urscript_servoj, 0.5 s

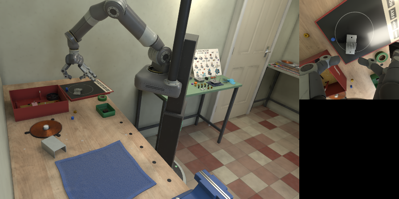R joints -46 45 -47 104 25 61 121, 588 97 1000, -2 -1 -100, -93 -38 2, 48, tips 0 -37 159, 30 124 157, 0 35 161, -30 122 160. Torso joints 862. Base. Camera -201 1317 1615, 19 -87 -46, -96 -27 12
servoj([-0.8071, 0.7835, -0.8287, 1.8107, 0.4344, 1.0576, 2.1112])
rq_move(174)
set_thumb([0.000, -0.037, 0.159])
set_index([0.030, 0.124, 0.157])
set_middle([0.000, 0.035, 0.161])
set_ring([-0.030, 0.122, 0.160])
set_torso([0.862])
set_base([0.000, 0.000, 0.0000])

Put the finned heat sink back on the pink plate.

servoj([-0.7502, 0.8594, -0.7700, 1.8358, 0.5461, 0.9565, 2.0785])
set_middle([0.000, 0.035, 0.160])
set_ring([-0.030, 0.125, 0.156])
